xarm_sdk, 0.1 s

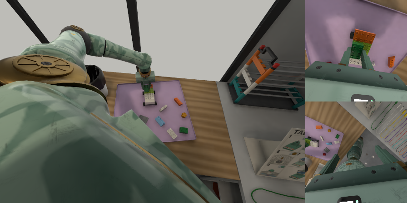R 391 -130 521, -1 0 -100, 0 -100 0, 110. L 395 447 110, 0 0 -100, 80 -60 0, 30. Base. Head 47 56. Camera 89 53 685, 38 41 -83, 73 -68 0
right.set_servo_cartesian([391.3, -129.9, 521.0, 179.9, 0.3, 0.0])
right.set_gripper_position(850)
left.set_servo_cartesian([394.9, 446.6, 109.7, 179.8, -0.1, 52.8])
left.set_gripper_position(235)
base.move(0.0, 0.0, 0.0)
head.move(47.3, 56.2)

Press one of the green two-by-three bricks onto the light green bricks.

right.set_servo_cartesian([390.9, -130.1, 521.1, 179.9, 0.3, 0.0])
left.set_servo_cartesian([394.2, 447.2, 107.3, 179.8, -0.2, 52.8])
left.set_gripper_position(150)
base.move(0.1, -0.1, 0.0)
head.move(47.4, 56.2)
